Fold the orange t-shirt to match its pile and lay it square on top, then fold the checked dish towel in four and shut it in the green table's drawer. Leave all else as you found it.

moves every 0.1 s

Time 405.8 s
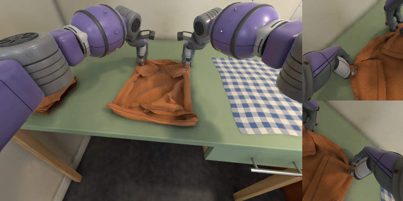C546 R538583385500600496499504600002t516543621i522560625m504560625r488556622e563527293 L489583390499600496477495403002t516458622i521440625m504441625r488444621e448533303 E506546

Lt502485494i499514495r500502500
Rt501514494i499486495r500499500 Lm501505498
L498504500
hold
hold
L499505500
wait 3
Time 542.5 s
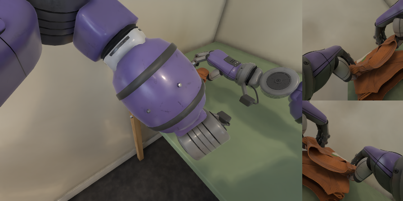C546 R539569351453571552452430553023t515528624i521566625m504566625r487566621e614549252 L508569331478571567522571433023t515472624i521434625m504434625r487434622e470505297 E506546

R505500492498500498500 L506499492497500499500m500498500r500498500
R508499488497500497500 L509499488496500499500e507497497
R509498486497500497500 L510499486496500499500e509496496
R509499486497500498500 L509500486497500498500e509496496
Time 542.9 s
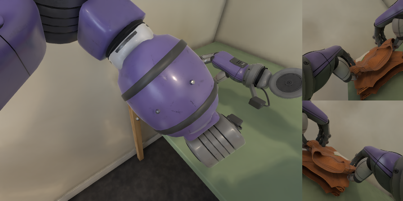C546 R541569346455574550450433555025t515527624i521567625m504567625r487567622e617544249 L511569327479574564523567430025t515473624i521433626m504432625r487432622e472504296 E506546

R508500487497500498500 L508501487497500499500e509497496
R508500487497499498500 L508500488497500499500e509497496
R508500488497499497500 L509500488496500499500e507498497
R508500487497500497500t500499500i500501500m500501500r500501500 L509500488496500499500t500501500i500499500e507499497
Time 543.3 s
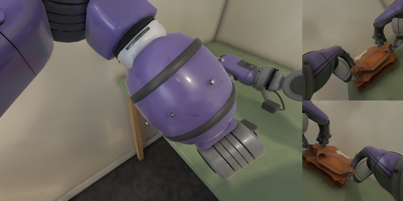C546 R545569341458578546447438557025t515527624i521567625m504567625r487568622e619541244 L515569321480578560525563426025t515473624i521433626m504432625r487432622e475503295 E506546

R508499487496500496500e506485490 L509500487495500498500e504499498
R508498487495500496500m500501500r500501500 L509497487493500498500t500501500i500499500m500499500r500499500e501499499
R507496488494500495500 L508496488492500498500e496501502
R505496490493500494500t501499500i500501500m500501500r500501500 L506496491492500497500t500501500i500499500e491501504
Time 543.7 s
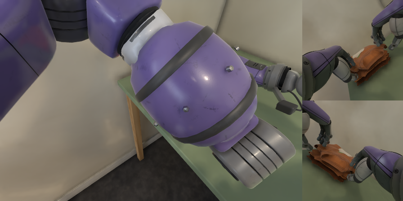C546 R548568336462583541444444561027t514526624i521568625m504568625r487569622e621536241 L519568316482583553526556421027t515474624i521432626m504432625r487431622e476503294 E506546

R504494494493500494500 L503495494492500497500e488502505
R503493497493500494500 L501494497492501498500r500499500e485500505
R503492499493501494500 L499493497491502498500
R503491500494501494500 L498491497491503498500
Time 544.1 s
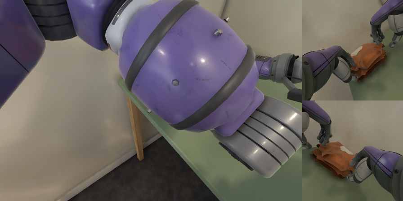C546 R550565333471590532440457567028t515525624i521569625m504569625r487569622e621532241 L519566313487590542527544414028t514475624i521431626m504431626r487430622e470503296 E506546

R504488501494501494500 L497489496492504498500e481484499
R504487502493502494500t500499500 L496488496492504498500t501501500m500499500e483479495
R504485502493502494500 L496486496491505498500e479482496
R505484503493502494500 L495486497491505497500e475487498
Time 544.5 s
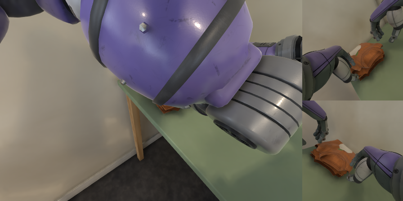C546 R552561334478594525439467572029t515524624i521569625m504569625r487569622e620529244 L518561312491594533523534409029t515475624i521431626m504431626r487430622e463497295 E506546

R504484504494502495500 L494486497491506497500e474492499
R504485504494502495500 L494487497492506498500
R503489503495502496500 L495489497494504499500
R503491502496502497500 L497492498496503499500
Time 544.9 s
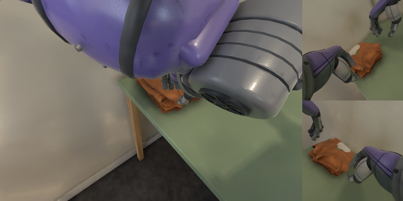C546 R554555335486597517439477576029t515524624i521569625m504569625r487569622e618525249 L516556310496597523517523404030t515476624i521431626m504431626r487430622e453494295 E506546

R502495501 L499495499
L500498500499501500500
L500500500
hold
R500500501t500498500i500502500m500502500r500502500 Lt500501500i500499500m500499500r500499500
